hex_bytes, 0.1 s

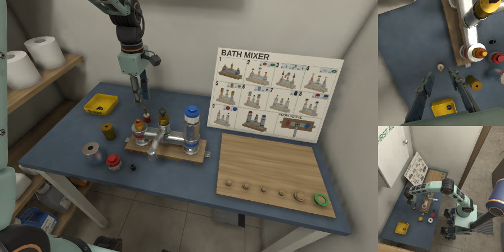R -167 409 544, 0 100 -1, -21 -1 -98, 44. Base. Camera 528, 1 71 70, 100 -2 0

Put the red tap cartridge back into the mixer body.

7FF7FD80B800800800AE9800800800
